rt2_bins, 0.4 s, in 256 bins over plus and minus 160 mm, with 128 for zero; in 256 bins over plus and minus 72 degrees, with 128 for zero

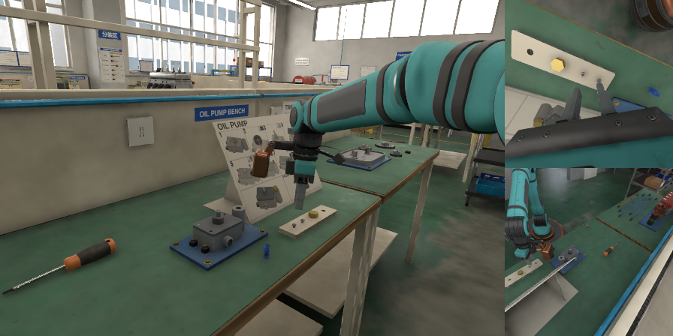R 600 -489 77, 4 2 -100, -48 88 0, 29. Camera 289 212 390, 53 -80 -28, -83 -56 4

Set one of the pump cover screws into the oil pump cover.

0 125 122 112 127 129 131 187
